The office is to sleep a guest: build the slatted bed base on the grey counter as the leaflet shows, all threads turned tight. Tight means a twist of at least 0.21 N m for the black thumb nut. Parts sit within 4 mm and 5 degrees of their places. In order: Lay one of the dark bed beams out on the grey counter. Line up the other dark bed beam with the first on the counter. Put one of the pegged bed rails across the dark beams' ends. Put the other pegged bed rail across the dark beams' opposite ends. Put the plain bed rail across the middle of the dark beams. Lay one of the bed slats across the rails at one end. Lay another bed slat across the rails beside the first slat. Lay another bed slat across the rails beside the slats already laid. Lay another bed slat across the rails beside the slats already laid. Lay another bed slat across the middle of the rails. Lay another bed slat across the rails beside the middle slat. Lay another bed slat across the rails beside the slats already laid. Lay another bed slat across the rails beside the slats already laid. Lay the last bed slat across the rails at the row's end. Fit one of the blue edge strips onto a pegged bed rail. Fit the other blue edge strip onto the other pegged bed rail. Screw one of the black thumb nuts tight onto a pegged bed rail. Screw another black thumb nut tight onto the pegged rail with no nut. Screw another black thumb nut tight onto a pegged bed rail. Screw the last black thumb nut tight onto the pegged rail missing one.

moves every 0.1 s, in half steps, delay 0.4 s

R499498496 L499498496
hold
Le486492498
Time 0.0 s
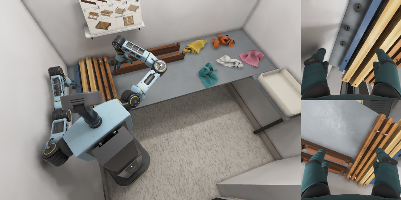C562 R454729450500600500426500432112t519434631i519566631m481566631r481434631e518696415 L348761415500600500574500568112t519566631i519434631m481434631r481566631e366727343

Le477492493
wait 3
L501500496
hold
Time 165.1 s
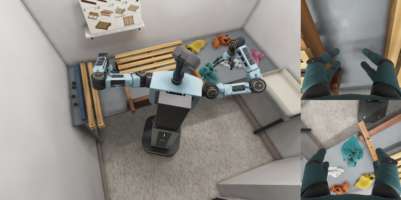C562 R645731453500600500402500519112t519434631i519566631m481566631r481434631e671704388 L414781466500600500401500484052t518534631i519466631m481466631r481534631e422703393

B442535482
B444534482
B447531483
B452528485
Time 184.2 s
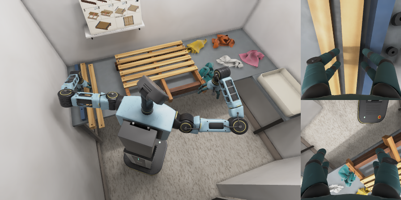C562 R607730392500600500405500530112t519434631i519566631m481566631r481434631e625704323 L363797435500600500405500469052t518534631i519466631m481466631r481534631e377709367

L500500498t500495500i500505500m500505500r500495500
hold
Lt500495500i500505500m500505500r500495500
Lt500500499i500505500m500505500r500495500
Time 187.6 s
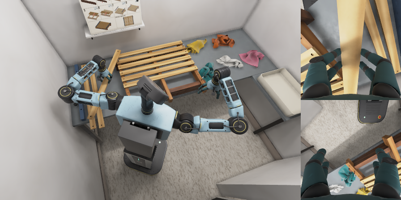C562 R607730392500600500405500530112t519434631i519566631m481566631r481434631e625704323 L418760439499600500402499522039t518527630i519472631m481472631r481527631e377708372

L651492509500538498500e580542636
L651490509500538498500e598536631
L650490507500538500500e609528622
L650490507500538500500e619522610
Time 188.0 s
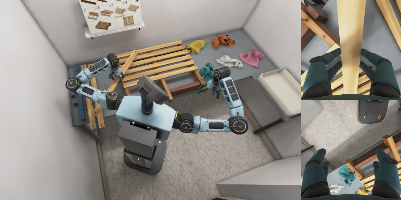C562 R607730392500600500405500530112t519434631i519566631m481566631r481434631e625704323 L442758441499600499409499542039t518527630i519472631m481472631r481527631e382714392

L650492507500538498500e623502595
L651496509500538498500e625482581
L649502507502538498500e625474567
L649508507502538498500e633480556
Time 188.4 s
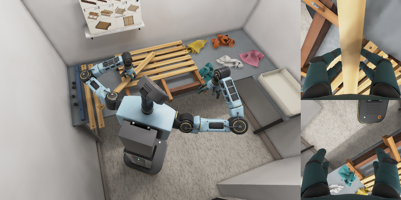C562 R607730392500600500405500530112t519434631i519566631m481566631r481434631e625704323 L466757443498600499420499560039t518527630i519472631m481472631r481527631e396721414

L647516507502538498500e636488543
L645526507500536498500
L643534508500536498500
L640542506500534498500
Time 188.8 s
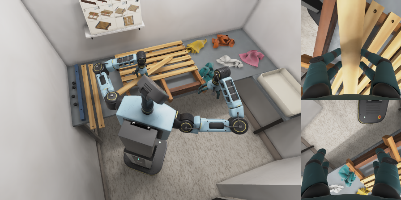C562 R607730392500600500405500530112t519434631i519566631m481566631r481434631e625704323 L491757445498600499435500576039t518527630i519472631m481472631r481527631e416720429

L636550505502534498500
L622550505502528498500
L600546504502524498500
L567536502502516498500
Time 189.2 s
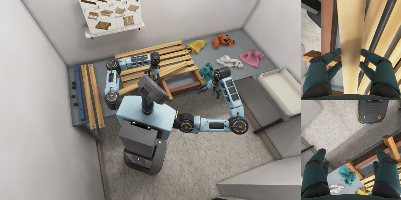C562 R607730392500600500405500530112t519434631i519566631m481566631r481434631e625704323 L515761446497600498451500587039t518527630i519472631m481472631r481527631e438719435

L536530501
L512522502
L500516502
hold
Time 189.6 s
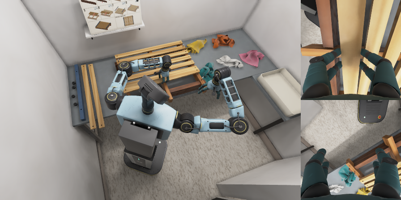C562 R608730392500600500405500530112t519434631i519566631m481566631r481434631e625704323 L534769447497600498466500594039t518527630i519472631m481472631r481527631e459721434

hold
L498500498
hold
hold
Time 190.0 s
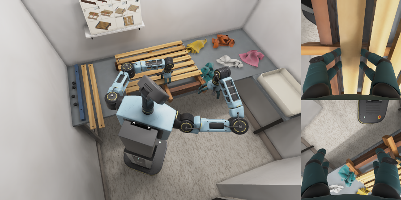C562 R607730392500600500405500530112t519434631i519566631m481566631r481434631e625704323 L537773447498600499468500595039t518527630i519472631m481472631r481527631e464723432

hold
hold
L494498499
hold
Lt500481495r500470489
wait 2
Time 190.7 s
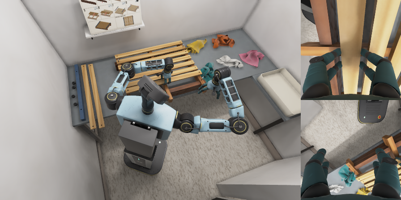C562 R607730392500600500405500530112t519434631i519566631m481566631r481434631e625704323 L538774447498600499468500595039t518527630i519472631m481472631r481527631e463724432

L496498499
L493498497
L493500497
L495502497
L498506498
L498510498
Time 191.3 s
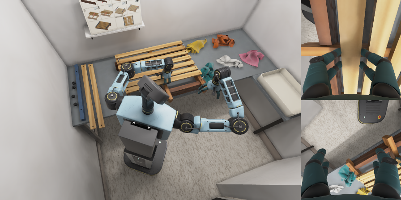C562 R607730392500600500405500530112t519434631i519566631m481566631r481434631e625704323 L537774447498600499468500595039t518527630i519473631m481473631r481527631e463724433

L498512500
L496512501
L496512503
L496512501
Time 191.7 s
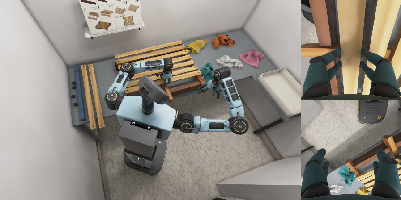C562 R607730392500600500405500530112t519434631i519566631m481566631r481434631e625704323 L537774447498600499468500595039t518527630i519473631m481473631r481527631e463724433

L496512499
L498510498500500498500
L497508496501500496500
L495508497t500486496i500524492m500524492r500477493
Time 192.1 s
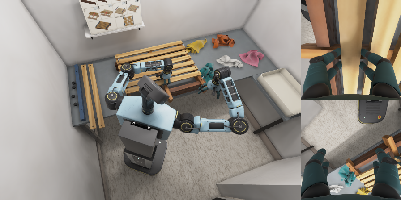C562 R607730392500600500405500530112t519434631i519566631m481566631r481434631e625704323 L537777448498600499468500595039t518528630i519473631m481473631r481527631e462725432

L495506497501500496500t500495499i500508498m500508498r500492498
Lt500501500i500499500m500499500r500501500
Lt500503500i500497500m500497500r500503500
Lt500505500i500495500m500495500r500505500
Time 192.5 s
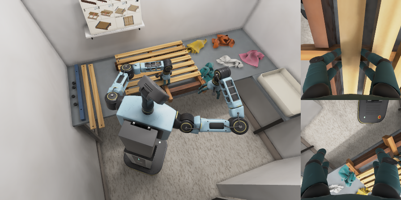C562 R607730392500600500405500530112t519434631i519566631m481566631r481434631e625704323 L537779447499600499469500595039t518528630i519473631m481473631r481527631e462726432

Lt500506500i500493500m500493500r500506500
Li500493500m500493500r500507500
Li500494500m500494500r500507500
Li500495500m500495500
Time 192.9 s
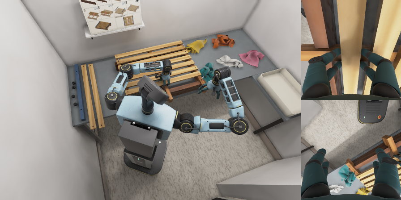C562 R607730392500600500405500530112t519434631i519566631m481566631r481434631e625704323 L536779447501600500468500595044t518530630i519470631m481470631r481530631e461727433

Lr500505500
Lt500500501r500503501
Li500499501m500499500
Lt500497500i500504500m500504500r500496500
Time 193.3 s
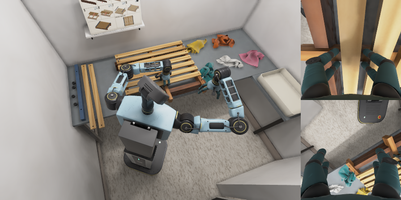C562 R607730392500600500405500530112t519434631i519566631m481566631r481434631e625704323 L536779447501600500468500595055t518535630i519464631m481464631r481535631e461727433

Lt500494499i500511499m500511499r500489499
Lt500490499i500517498m500516498r500484498
L498488500t500493499i500514498
L498464498t500494500i500508499m500508499e500480502
L490438497500498500500t500496500i500504500m500504500r500495500e493466505
L471422496500492500500t500500501i500497501m500498501r500502501
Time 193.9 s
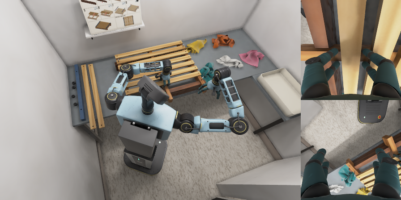C562 R607730392500600500405500530112t519434631i519566631m481566631r481434631e625704323 L536779447500600500468500595052t518533631i519464631m481466631r481535631e461727433

L441420494500482500500i500498500
L408430493500472500500i500499500
L379446491500464500500r500500499
L363462491498460500500i500501500r500499500
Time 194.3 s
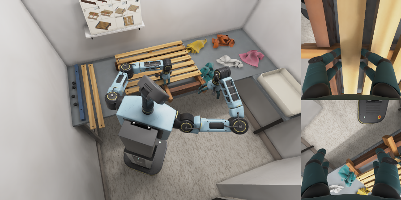C562 R607730392500600500405500530112t519434631i519566631m481566631r481434631e625704323 L536775447500600500468500595041t518529631i519471631m481471630r481529631e461725433

L355474491498458502500t500505500i500496500m500496500r500504500
L353484491498456502500e368498481
L351494489498458502500e366496469
L351502489498458502500
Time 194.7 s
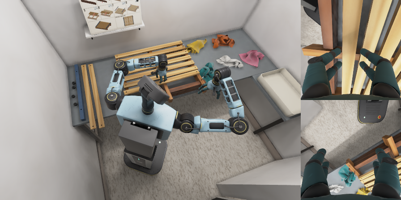C562 R607730392500600500405500530112t519434631i519566631m481566631r481434631e625704323 L525764447501600501457500590044t518529631i519469631m481470631r481530631e449720435

L349510491498458502500
L351516491498460502500
L351520491498460502500
L351522491498460502500
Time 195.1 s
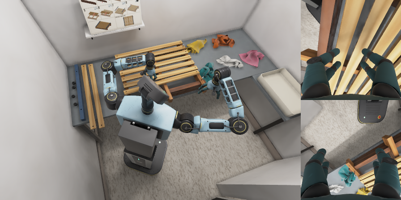C562 R607730392500600500405500530112t519434631i519566631m481566631r481434631e625704323 L502760445501600501437500577051t518533631i519466631m481466631r481533631e427720433

L353524491498460500500
L353526491498460500500
L353528491498460502500
L355530489498460502500
